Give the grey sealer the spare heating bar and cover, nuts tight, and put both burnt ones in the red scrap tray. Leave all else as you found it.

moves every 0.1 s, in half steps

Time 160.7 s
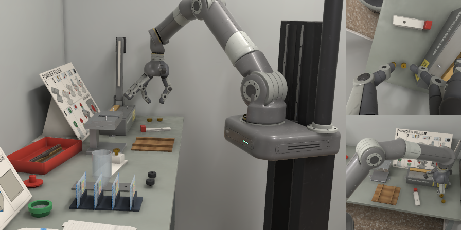C513 R482598748495600498408494462037t500466676i530624658m500526678r470625657e532495668

R520520535502412499500t500503499i500501500m500497499r500499500
R516528537501412497500t500508499i500496504m500492498r500496503
R513534536501414497500t500501500i500499500m500500501r500501499
R513538534504418498500t500501500i500500499m500504501
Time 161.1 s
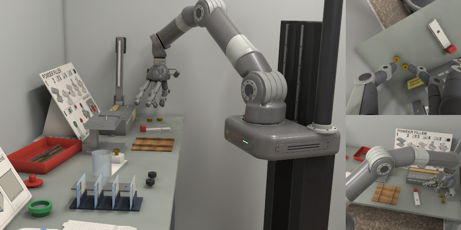C513 R485604755498600496445495416029t500470675i530622660m500522677r470622659e534503678

R511536530504426500500i500504496
R506528521503444501500i500505496
R504520516502464499500
R502508508502482499500i500504496
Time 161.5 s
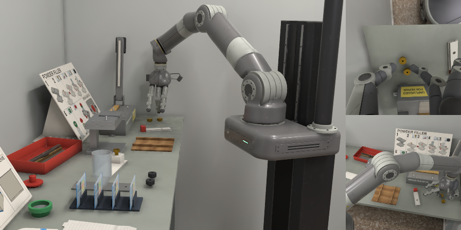C513 R487610761500600497488497401035t500470675i530624658m500528678r470624657e536508683

Ri500501499
R500500500501500502500
hold
hold
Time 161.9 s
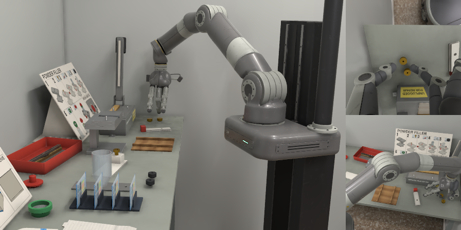C513 R487611761499600498489498401035t500470675i530625657m500528678r470624657e536508683

R499518498t500499500
R499536498t500503500i500499501m500494499r500499501
R499538498t500501500i500500499m500499500r500501500
R500528500t500505499i500498501m500493498r500498502
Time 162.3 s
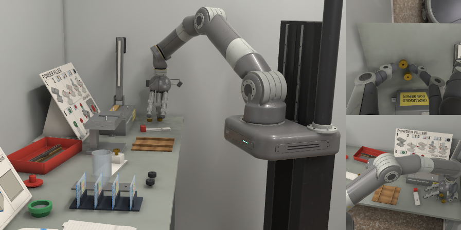C513 R487617761499600497489497401031t500471675i530624658m500525677r470624657e535510684

R500522500t500500501i500501499m500502501r500501500
R500520500
R499512498m500504501
Rt500499500
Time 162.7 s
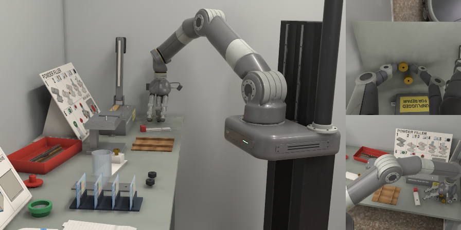C513 R487621761499600498489498401032t500471676i530625657m500527678r470625657e535512685

hold
Rt500505500m500496500
Rm500495500
Rt500505500m500495500
Rt500505500m500495500
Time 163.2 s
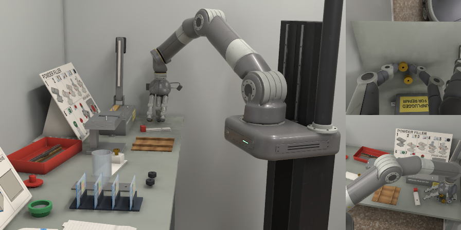C513 R487621761499600498489498401025t500475676i530625657m500523678r470625657e535512685

Rt500508497i500498502m500488496r500498502
Rt500518493i500493506m500474489r500493506
Rt500523490i500493506m500466483
R500502500t500521491i500492506m500469485r500492506
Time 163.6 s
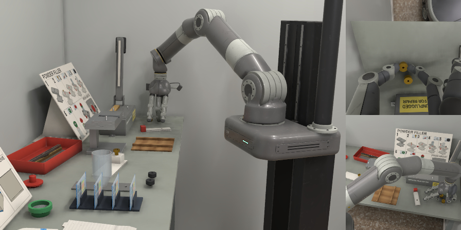C513 R487621761499600498489498401018t500478675i530620661m500519677r470620661e535512685

Rt500520492i500492506m500470486r500492506
Rt500519493i500492506m500471487r500492506
Rt500518493i500492505m500472487r500492505
Ri500492505m500473488r500492505
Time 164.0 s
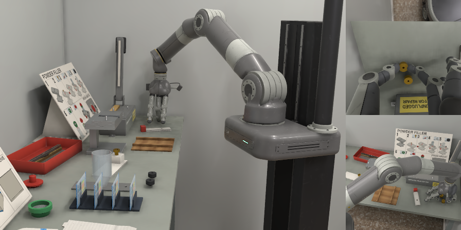C513 R487621761499600498489498401018t500479675i530610668m500520677r470610668e535512685

Rt500517493i500492505r500492505
R502498499i500492505r500492505
R500484500t500517494i500492504m500474489r500493504
R497466499
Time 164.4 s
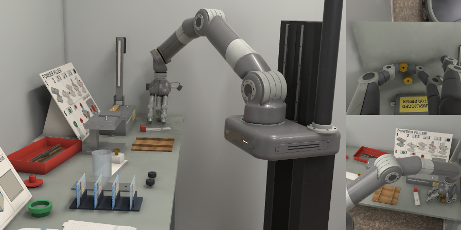C513 R487620761499600498489497401018t500479675i530600674m500520677r470601674e535512685

R489450492
R478440482t500516494i500496501m500475489r500498501
R454432470m500476490
R431428461497500499500t500515494i500498501m500477490
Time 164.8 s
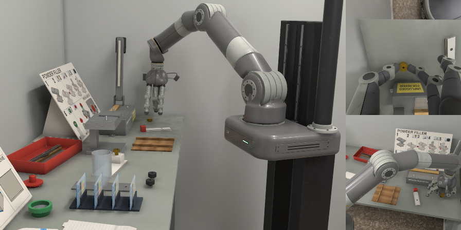C513 R481607757499600498489498401018t500479675i530595676m500520677r470598675e534506681

R413438452t500514495r500499500
R405452449497500499500m500478491
R405470449497500499500r500498500
R413488452r500498501
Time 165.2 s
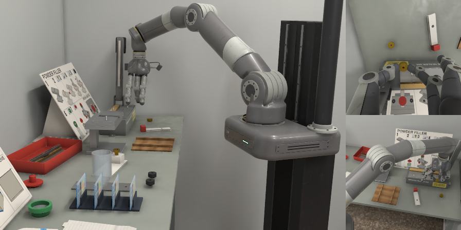C513 R461596746500600496489496401018t500478675i530595676m500520677r470596676e525508676

R437502464498500501500
R463506480
R485506492
hold
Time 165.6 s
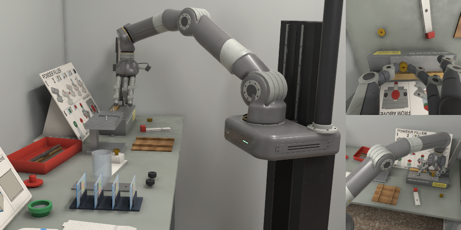C513 R451597741500600495489495401018t500478675i530595676m500520677r470595676e520511674

hold
hold
R500508500
R498516501
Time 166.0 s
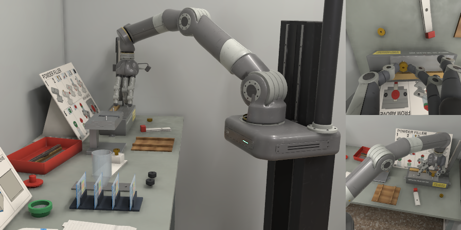C513 R451597741499600495489495401018t500478675i530595676m500520677r470595676e520511674

R501518502
R501512502
R500506500t500513495m500479491
Rm500479492
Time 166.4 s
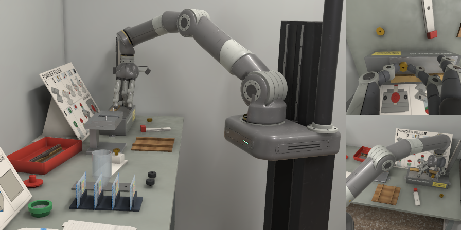C513 R451600741499600495489495401018t500478675i530595676m500520677r470595676e519512675

hold
Rm500479491
R502500499
R500506500
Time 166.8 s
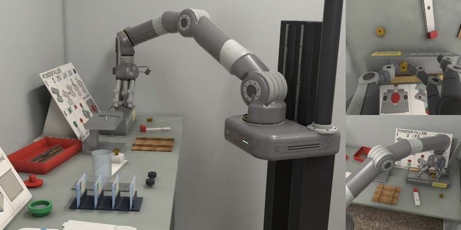C513 R451601741499600495489495401018t500478675i530595676m500520678r470595676e519512675

R500510500500502500500
R500508500500508500500
R500502500500520500500
R500500500500552500500
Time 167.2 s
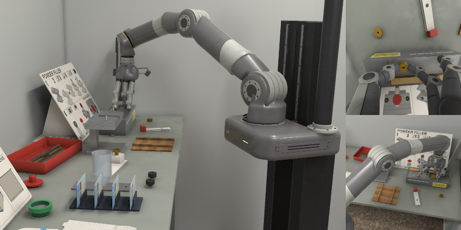C513 R451602741499600495481495402018t500479675i530595676m500520678r470595676e519513675

R500500500500584500500
R500500500500596500500
R502500499500598500500e488484477
R499500498500598500500
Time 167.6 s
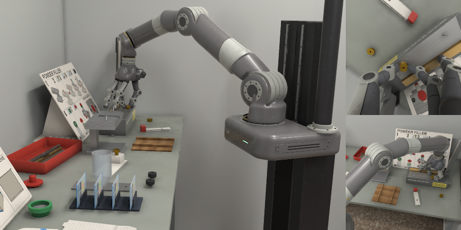C513 R452602741497600496429495430018t500479675i530595676m500520678r470595676e517510671

R499500498500598500500
R499500498500598500500t500514495m500478491
R499500498500598500500t500515494m500477490
R499500498501584502500t500510496m500484494
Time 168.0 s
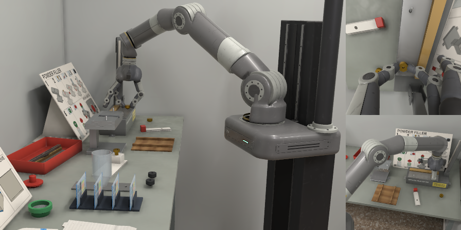C513 R452602741495600500400495498018t500478675i530595676m500520677r470595676e514508666

R499498498501538502500t500502499m500496499
R499496498500500500500t500499500m500501500
Rt500498500m500502500
R500498500500496500500t500497500m500503500
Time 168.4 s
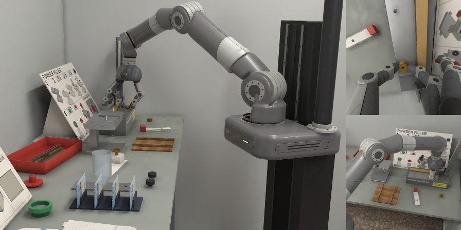C513 R452602741495600501403495523022t500476676i530595676m500521678r470595676e514507664

Rt500496500i500504498m500505500r500504498
Rt500496500i500516492r500516491
Ri500517491r500522487
R500500500500496500500i500516490r500521486
